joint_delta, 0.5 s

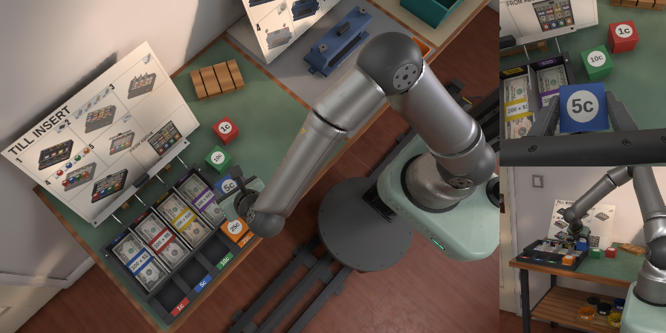R joints 66 41 48 113 -85 67 -48, 429 -367 123, -11 -64 -76, -98 18 0, 57. Torso joints 522. Base. Camera 590 -143 1038, -24 -23 -94, -70 71 1

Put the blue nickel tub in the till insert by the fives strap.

R366589500338505566441490 B500500500
